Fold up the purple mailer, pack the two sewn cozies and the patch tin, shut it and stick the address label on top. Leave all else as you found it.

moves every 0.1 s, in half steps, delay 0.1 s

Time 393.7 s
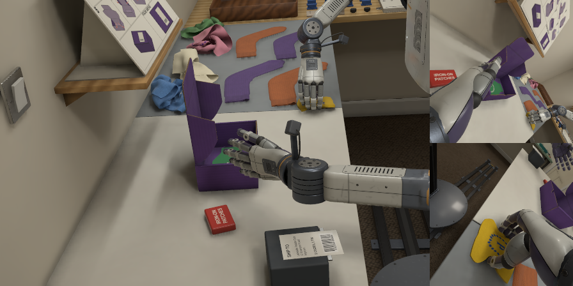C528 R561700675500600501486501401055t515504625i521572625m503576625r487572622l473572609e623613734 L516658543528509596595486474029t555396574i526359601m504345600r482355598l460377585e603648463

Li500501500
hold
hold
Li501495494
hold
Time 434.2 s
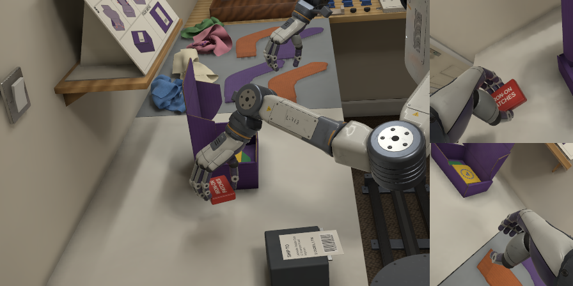C528 R538666673495600499405495470049t515515624i521579625m504579625r487579621l473581609e626605734 L482680534500600500598500520051t515489624i521422625m504423625r487423622l472427609e565639480

L541490545500504500500
L562486573498508499500e492502510
L573482590498512499500e485504518
L576482605500514500500e475510531
L568482613500516500500e465512547
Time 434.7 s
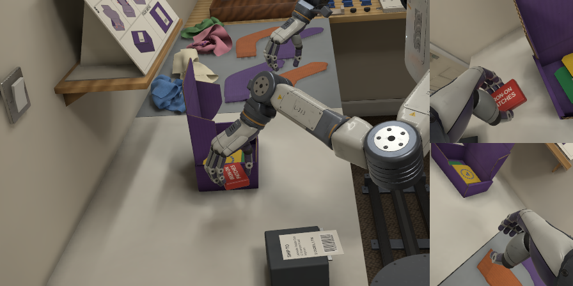C528 R538666673495600499405495470049t515515624i521579625m504579625r487579621l473581609e626605734 L492677547500600500599500515051t515489624i521422625m504423625r487423622l472427609e564639482

L553486620501518498500
L534488624501518498500
L511496630501518498500
L489500631500516500500
L469510623500514500500e454502605
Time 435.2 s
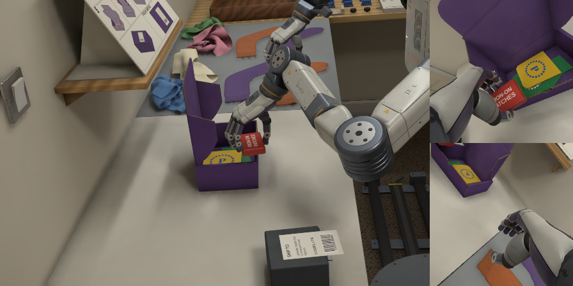C528 R538666673495600499405495470049t515515624i521579625m504579625r487579621l473581609e626605734 L503674580500600500600500499051t515489624i521422625m504423625r487423622l472427609e550644504

L457520610500512500500e464498595
L454538572500508500500
L458554538
L469562510
L477560500
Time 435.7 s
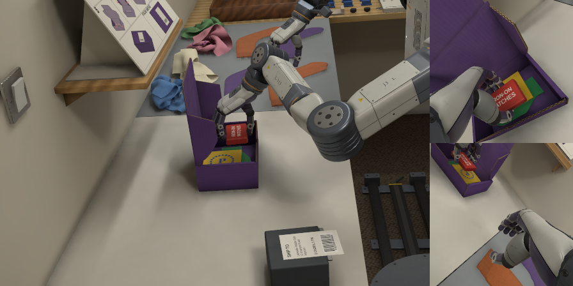C528 R538666673495600499405495470049t515515624i521579625m504579625r487579621l473581609e626605734 L493683600501600499600499492051t515489624i521422625m504423625r487423622l472427609e546646520

L484560498
L489554500
L496536500
hold
hold
